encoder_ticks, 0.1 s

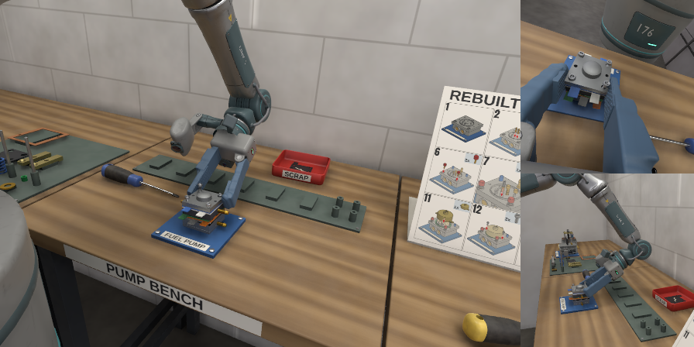R joints 12 66 79 -8 95 -7, 439 -122 54, -87 4 -50, 4 100 2, 55. Torso joints 290. Base. Camera -52 -417 372, 85 30 -43, 36 -93 7
2186,2801,2945,1956,3125,1971,55,290,0,0,2048

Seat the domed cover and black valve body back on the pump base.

2187,2796,2948,1955,3127,1971,46,291,0,0,2048
